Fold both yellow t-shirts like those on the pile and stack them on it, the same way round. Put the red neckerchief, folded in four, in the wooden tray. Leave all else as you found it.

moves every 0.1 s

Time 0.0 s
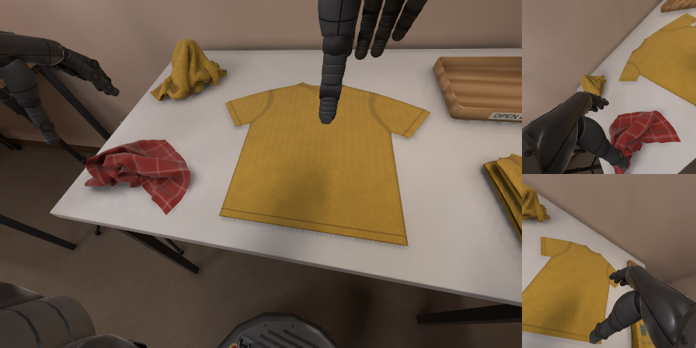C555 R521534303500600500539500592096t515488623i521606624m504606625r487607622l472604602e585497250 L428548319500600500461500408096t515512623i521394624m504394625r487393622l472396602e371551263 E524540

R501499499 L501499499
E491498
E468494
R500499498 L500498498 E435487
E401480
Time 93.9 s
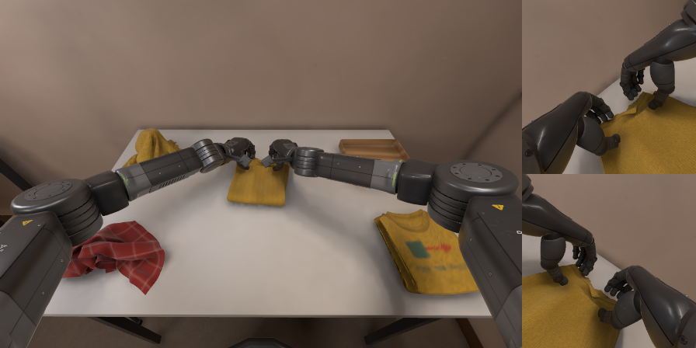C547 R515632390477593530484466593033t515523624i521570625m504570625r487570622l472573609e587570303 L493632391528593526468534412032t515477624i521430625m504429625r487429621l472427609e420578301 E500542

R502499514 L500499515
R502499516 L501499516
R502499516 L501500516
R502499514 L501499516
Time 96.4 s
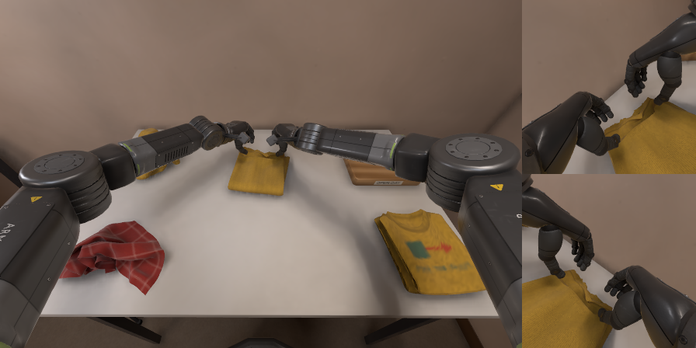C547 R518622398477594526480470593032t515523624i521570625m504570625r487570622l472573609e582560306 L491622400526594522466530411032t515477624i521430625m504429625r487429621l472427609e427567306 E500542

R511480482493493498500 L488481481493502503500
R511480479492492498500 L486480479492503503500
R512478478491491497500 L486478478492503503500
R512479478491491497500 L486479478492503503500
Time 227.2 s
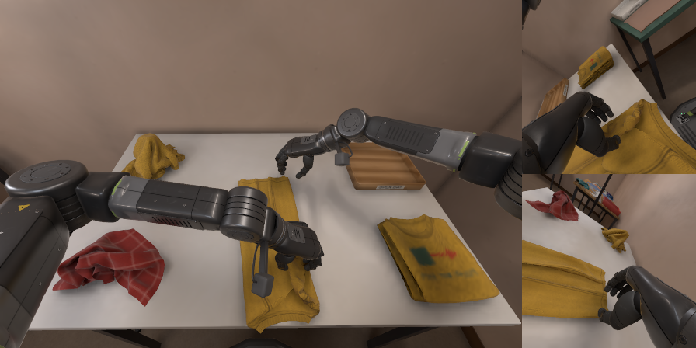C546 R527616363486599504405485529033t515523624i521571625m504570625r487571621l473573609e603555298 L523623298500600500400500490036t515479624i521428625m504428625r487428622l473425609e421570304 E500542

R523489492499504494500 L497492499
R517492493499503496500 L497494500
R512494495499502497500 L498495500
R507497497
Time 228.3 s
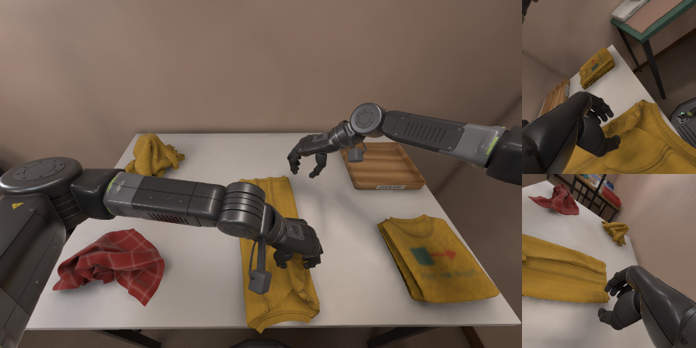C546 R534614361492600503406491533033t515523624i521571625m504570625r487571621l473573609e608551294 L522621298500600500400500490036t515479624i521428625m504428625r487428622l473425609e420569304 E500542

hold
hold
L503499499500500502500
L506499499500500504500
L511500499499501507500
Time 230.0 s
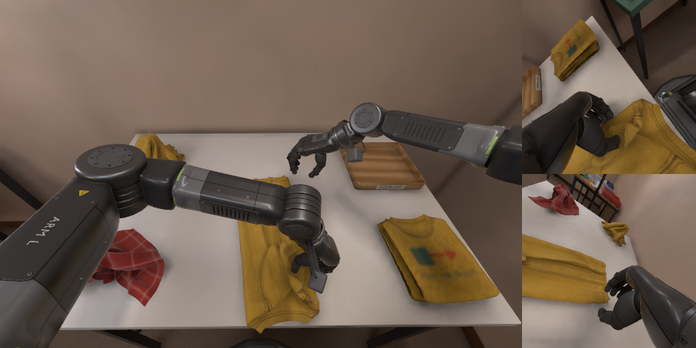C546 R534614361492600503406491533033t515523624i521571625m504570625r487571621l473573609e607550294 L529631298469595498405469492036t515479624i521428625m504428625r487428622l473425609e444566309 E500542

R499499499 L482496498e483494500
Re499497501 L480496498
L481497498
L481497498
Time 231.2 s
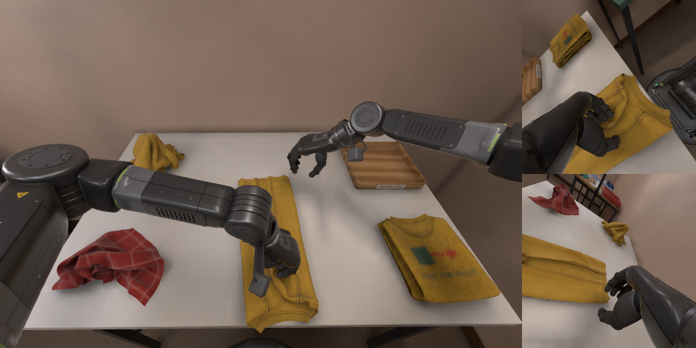C547 R534613360492600503406491533033t515523624i521571625m504570625r487571621l473573609e608549294 L509630297469595498405469492036t515479624i521428625m504428625r487428622l473425609e423564306 E500542

L481501498
L480501497
L479501497e480496492
L480500498
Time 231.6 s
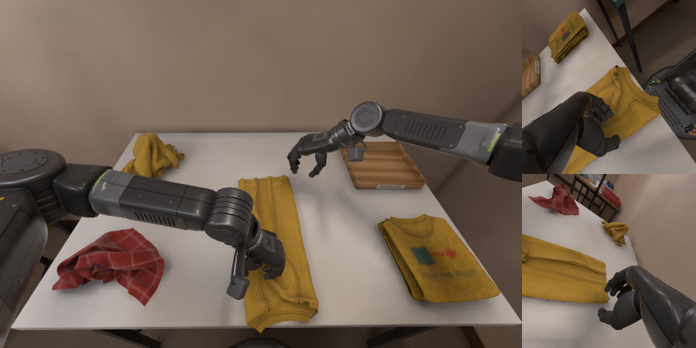C547 R534613361492600503406491533033t515523624i521571625m504570625r487571621l473573609e608549294 L500631296469595498405469492036t515479624i521428625m504428625r487428622l473425609e415564303 E500542

L481499499
L484500498
L488499498
L492494499
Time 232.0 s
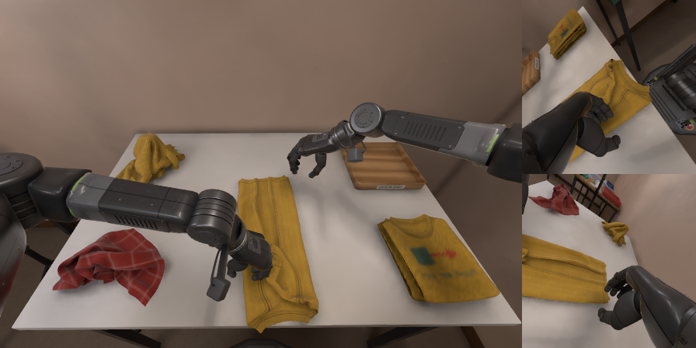C546 R534614361492600503406491533033t515523624i521571625m504570625r487571621l473573609e608549294 L494631296469595498405469492036t515479624i521428625m504428625r487428622l473425609e409563300 E500542

L494489499
L495485499
L497484499
L498485499
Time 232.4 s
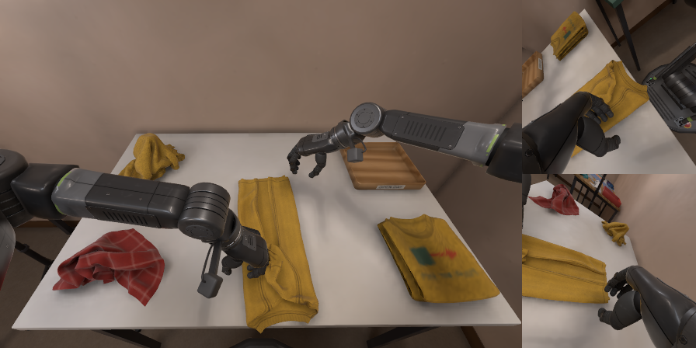C546 R534614361492600503406491533033t515523624i521571625m504570625r487571621l473573609e608549294 L492627296469595498405469492036t515479624i521428625m504428625r487428622l473425609e407560299 E500542

L499489499
hold
hold
hold
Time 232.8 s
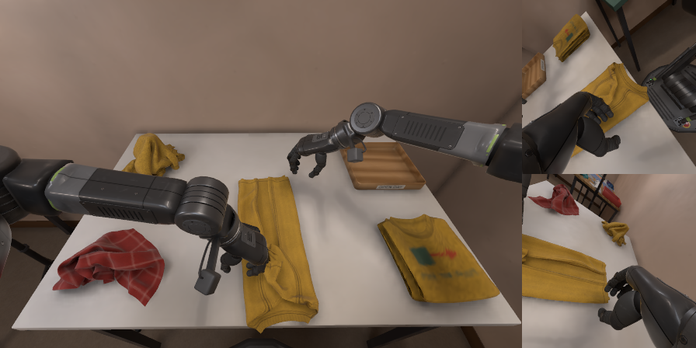C546 R534614361492600503406491533033t515523624i521571625m504570625r487571621l473573609e608549294 L492623296469595498405469492036t515479624i521428625m504428625r487428622l473425609e406559299 E500542

L497497503500499499500
L493495506501497498500
L489493511501495496500
L486491514501494495500
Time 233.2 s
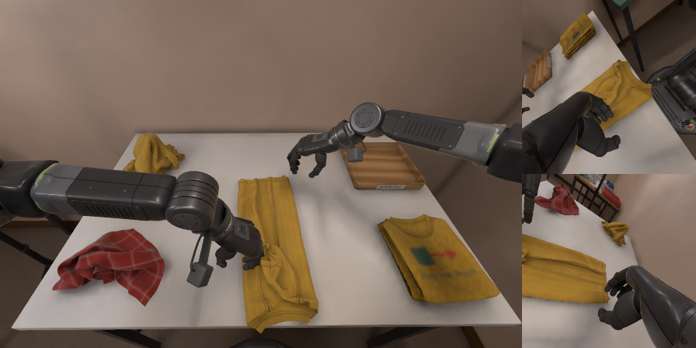C546 R534614361492600503406491533033t515523624i521571625m504570625r487571621l473573609e608549294 L489622299473596497405473488036t515479624i521428625m504428625r487428622l473425609e403558296 E500542

L482489519501492493500
L479488522502491493500
L479488522502491493500e474495478
L480488521502491493500e477495479
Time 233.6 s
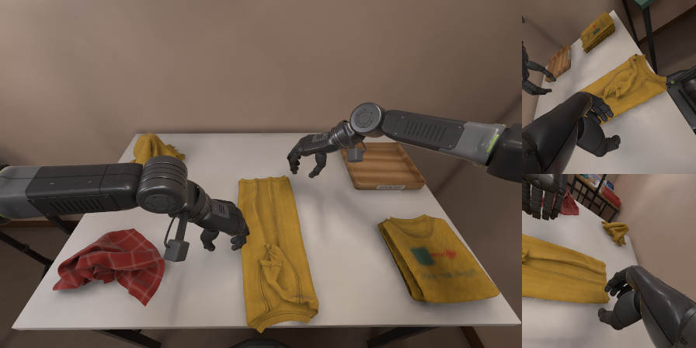C546 R534614361492600503406491533033t515523624i521571625m504570625r487571621l473573609e608549294 L482618307482598497405481477036t515479624i521428625m504428625r487428622l473425609e392557288 E500542

L481489520502491493500
L484491517501493494500
L488492513501495495500
L491494509501496497500
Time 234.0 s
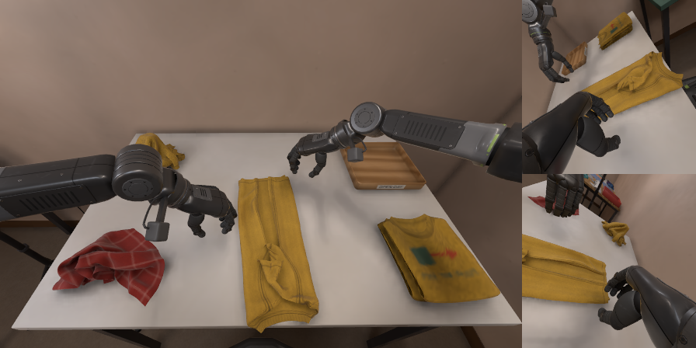C546 R534613361492600503406491533033t515523624i521571625m504570625r487571621l473573609e608549294 L476614314491600497406491466036t515479624i521428625m504428625r487428622l473425609e385556281 E500542

hold
L499498501
hold
L500499499
hold
L501499498
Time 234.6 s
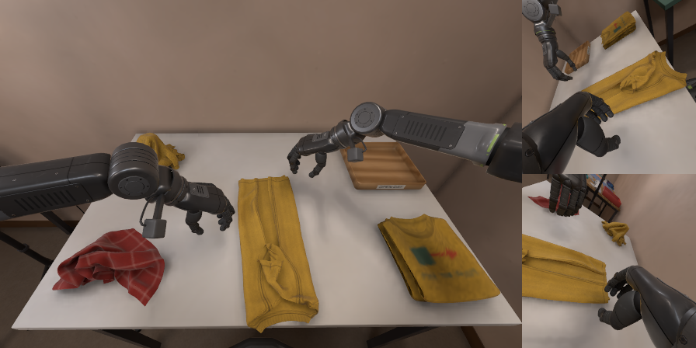C546 R534613361492600503406491533033t515523624i521571625m504570625r487571621l473573609e608549294 L475613315492600497407491465036t515479624i521428625m504428625r487428622l473425609e384556280 E500542

L504499496
L509499493499501501500
L513500489499502502500
L517500487499503503500
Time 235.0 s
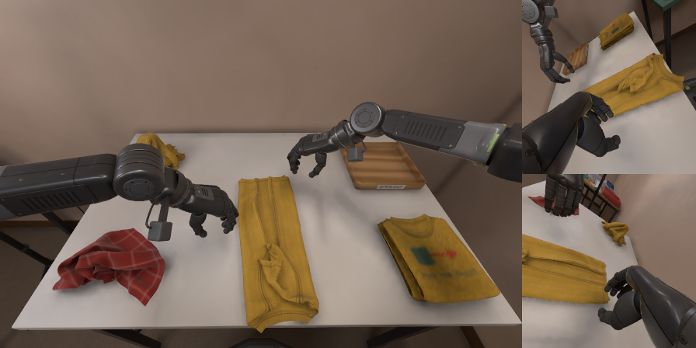C546 R534613361492600503406491533033t515523624i521571625m504570625r487571621l473573609e608549294 L478614313490599497406490466036t515479624i521428625m504428625r487428622l473425609e386556282 E500542

L519500485499503504500
L520500486500502504500
L520501486500502503500
L520501486499503503500
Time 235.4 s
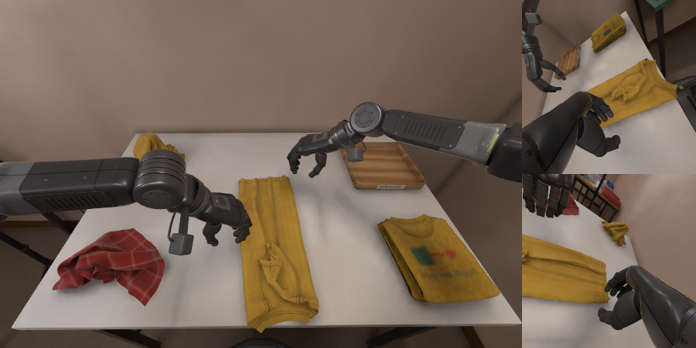C546 R534613361492600503406491533033t515523624i521571625m504570625r487571621l473573609e608549294 L486614308485599496406485470036t515479624i521428625m504428625r487428622l473425609e393556289 E500542

L519502487499503503500e520496517
L519502488499503504500
L519502489499503504500
L519503489499503503500
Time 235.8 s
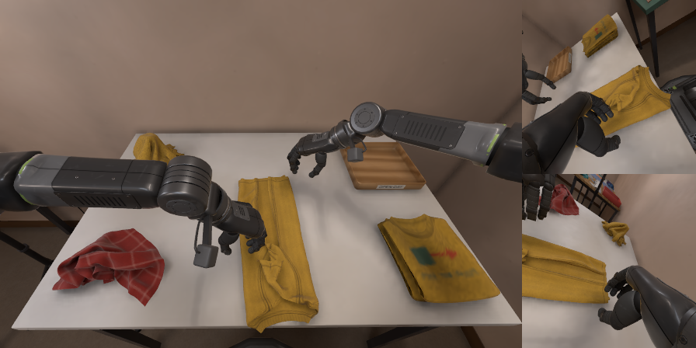C546 R534613361492600503406491533033t515523624i521571625m504570625r487571621l473573609e608549294 L492615303481598495406480474036t515479624i521428625m504428625r487428622l473425609e402555296 E500542

L518503490499503503500
L518504491499503503500
L517504493499502504500
L517504494499502503500
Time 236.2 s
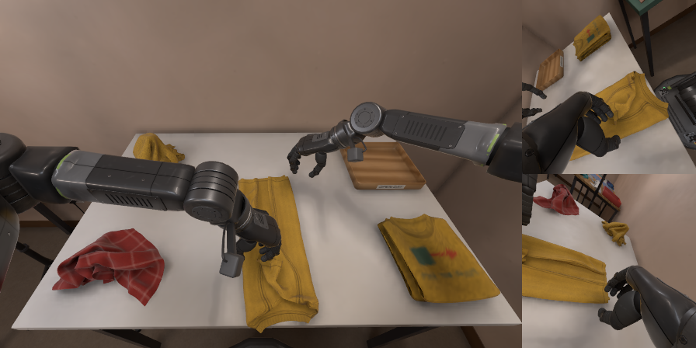C546 R534613361492600503406491533033t515523624i521571625m504570625r487571621l473573609e608549294 L500617300475597494406474478036t515479624i521428625m504428625r487428622l473425609e412555302 E500542

L517504494499503503500
L517505495499503503500
L516506496500502503500
L517508497500501502500
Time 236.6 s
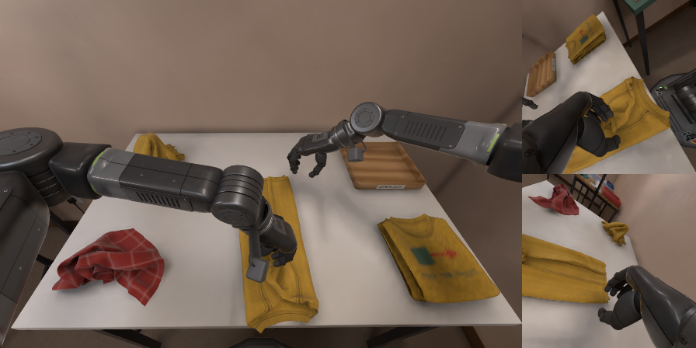C547 R534613361492600503406491533033t515523624i521571625m504570625r487571621l473573609e608549294 L506619298471595494406470482036t515479624i521428625m504428625r487428622l473425609e421556306 E500542

L517510498
L516513499
L514515499
L509517497
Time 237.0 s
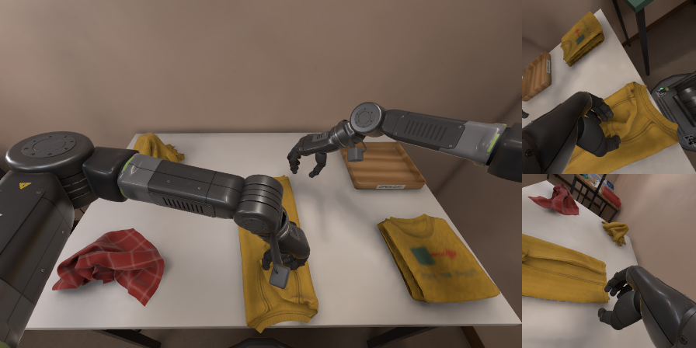C547 R534613361492600503406491533033t515523624i521571625m504570625r487571621l473573609e607549294 L513624298469595494407469482036t515479624i521428625m504428625r487428622l473425609e429560308 E500542

L501518496e504509500
L494516495
L488508495
L483502495
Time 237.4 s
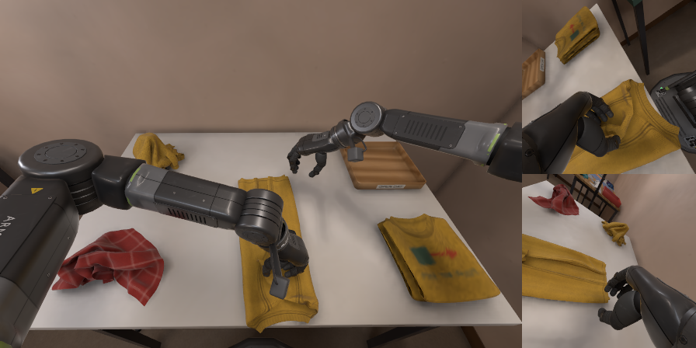C547 R534613360492600503406491533033t515523624i521571625m504570625r487571621l473573609e607549294 L513631296469595494407469482036t515479624i521428625m504428625r487428622l473425609e428563307 E500542

L479500495
L477500494
L477500494
L478500494
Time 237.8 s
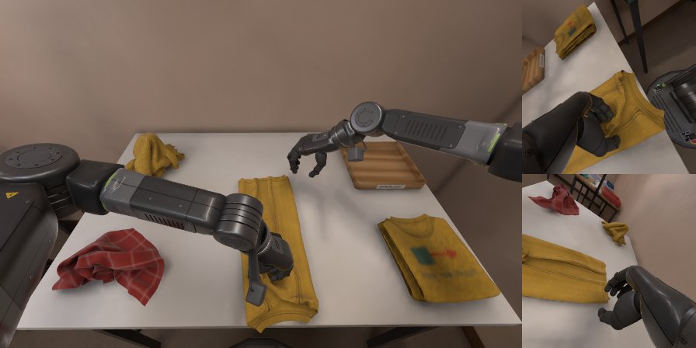C547 R534613361492600503406491533033t515523624i521571625m504570625r487571621l473573609e608549294 L504631294470595494407469482036t515479624i521428625m504428625r487428622l473425609e420563305 E500542

L478501495
L479501494
L479501494
L479500494
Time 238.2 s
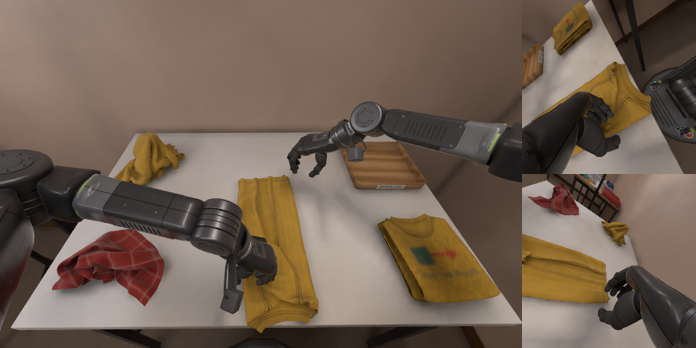C547 R534613361492600503406491533033t515523624i521571625m504570625r487571621l473573609e608549294 L496632292470595494407469482036t515479624i521428625m504428625r487428622l473425609e411563301 E500542

L479499494e480494490
L482496496
L488492498
L493487499
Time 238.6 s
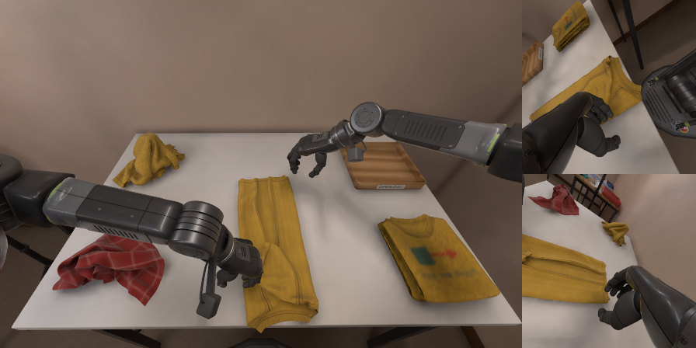C546 R534613361492600503406491533033t515523624i521571625m504570625r487571621l473573609e608549294 L489631291470595494407469482036t515479624i521428625m504428625r487428622l473425609e405561297 E500542

L496483499
L497482499
L498484499
L499489499
